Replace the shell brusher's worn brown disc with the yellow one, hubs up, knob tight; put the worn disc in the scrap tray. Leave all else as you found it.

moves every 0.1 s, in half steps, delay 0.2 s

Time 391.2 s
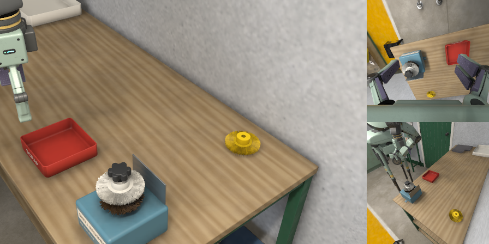C538 R431617408500600500456500590120e361599446

hold
B504500500
B514499500
B528499500
B541498500
B552497500
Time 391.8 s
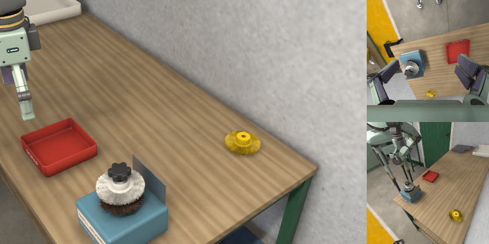C538 R432616409500600500456500590120e363599447

B560497500
B564497500
B564497500
B561497500
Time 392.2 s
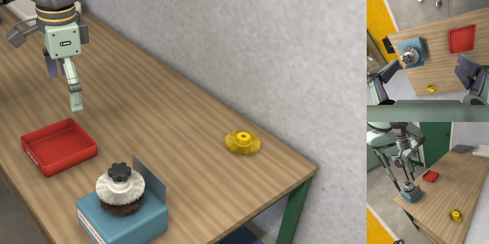C538 R454617418500600500456500590120e382599455

B555497500
B545498500
B532499501
B519499500
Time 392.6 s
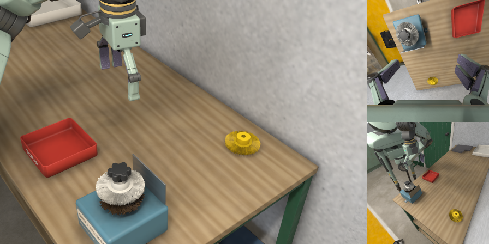C538 R477617428500600500456500590120e406599465

hold
hold
hold
hold
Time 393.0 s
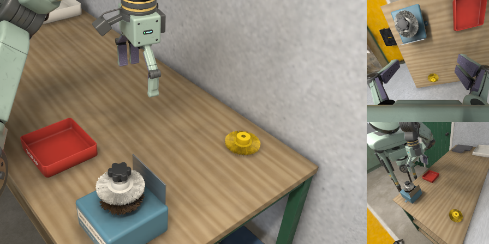C538 R484617431500600500456500590120e414599469

hold
hold
hold
R498516498500506500500
R499536494500514500500
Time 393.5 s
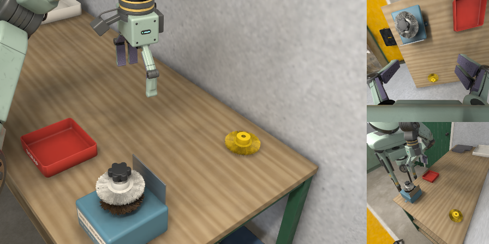C538 R483617431500600500456500590120e414599469

R498558487500522500500
R497574483500530500500
R495580483500532500500e505546527
R495576485500530500500e504542523
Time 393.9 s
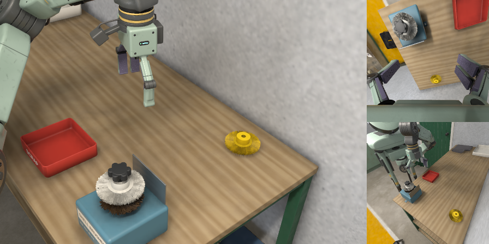C538 R483623429500600500464500593120e415603472

R496558487500522500500
R497538491500516500500
R499518496
hold
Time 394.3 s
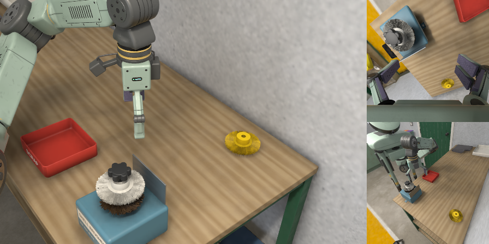C538 R482638426500600500483500599120e416612477

hold
hold
R497500485500500500460
R490502464500500500460
